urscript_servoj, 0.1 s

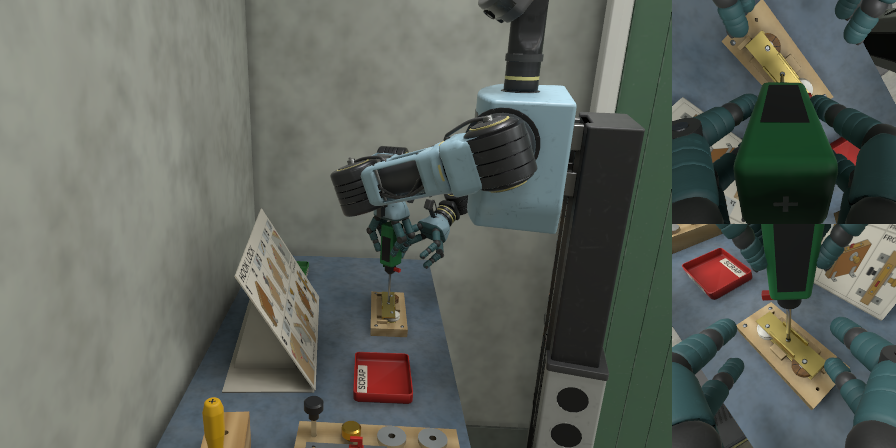R joints -59 40 19 122 109 -48 -4, 272 -231 157, 41 76 -50, 88 -47 0, 70, tips 18 -43 131, 19 43 131, -19 42 131, -19 -43 131. L joints 68 -13 -92 80 -110 88 -112, 316 -161 197, -2 -1 -100, -90 43 1, 35, tips 18 25 130, 19 -26 130, -19 -24 130, -19 24 130. Torso joints 842. Base. Camera 47 1083 706, 30 -89 -33, -95 -32 1
servoj([-1.0341, 0.7032, 0.3352, 2.1377, 1.9084, -0.8386, -0.0782]) # right
rq_move(96) # right
set_thumb([0.018, -0.043, 0.131]) # right
set_index([0.019, 0.043, 0.131]) # right
set_middle([-0.019, 0.042, 0.131]) # right
set_ring([-0.019, -0.043, 0.131]) # right
servoj([1.1905, -0.2266, -1.6078, 1.3956, -1.9284, 1.5445, -1.9542]) # left
rq_move(175) # left
set_thumb([0.018, 0.025, 0.130]) # left
set_index([0.019, -0.026, 0.130]) # left
set_middle([-0.019, -0.024, 0.130]) # left
set_ring([-0.019, 0.024, 0.130]) # left
set_torso([0.842])
set_base([0.000, 0.000, 0.0000])

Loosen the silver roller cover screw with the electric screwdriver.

servoj([-1.0332, 0.7044, 0.3352, 2.1377, 1.9084, -0.8385, -0.0764]) # right
rq_move(95) # right
set_index([0.019, 0.042, 0.131]) # right
set_middle([-0.019, 0.043, 0.131]) # right
servoj([1.1867, -0.2271, -1.6169, 1.3899, -1.9307, 1.5387, -1.9731]) # left
rq_move(209) # left
set_thumb([0.018, 0.003, 0.123]) # left
set_index([0.024, 0.012, 0.111]) # left
set_middle([-0.014, 0.011, 0.113]) # left
set_ring([-0.015, -0.012, 0.111]) # left
set_base([0.000, 0.000, -0.0004])
